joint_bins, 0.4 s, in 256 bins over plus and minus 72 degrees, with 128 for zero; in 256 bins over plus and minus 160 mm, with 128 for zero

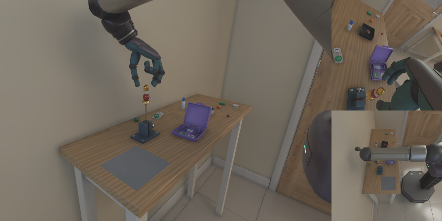R joints -42 61 -58 59 15 97 114, 592 70 195, 0 0 -100, -48 -87 0, 39, tips 13 20 124, 24 75 125, 7 73 125, -10 41 60, -22 40 54. Torso joints 715. Base. Camera 189 494 322, 56 -75 -35, -79 -61 5

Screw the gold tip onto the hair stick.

111 110 125 152 111 103 100 106 128 129 128 128 126 129 128 128 128 128 129 129 127 129 128 128 128 128 128
